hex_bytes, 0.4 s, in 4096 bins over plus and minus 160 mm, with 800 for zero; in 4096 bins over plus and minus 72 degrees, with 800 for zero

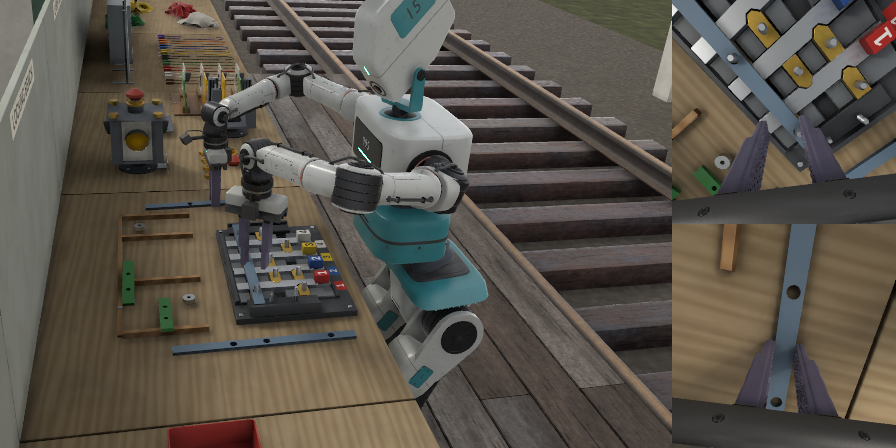R -283 940 2002, 0 100 -1, -30 1 96, 24. L -124 854 1513, -1 100 1, 95 1 -31, 38. Base. Camera 953, 3 44 90, 100 -7 0

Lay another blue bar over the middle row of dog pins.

800800800800800800FFF3C5AD68117F57FEB37B43800800800
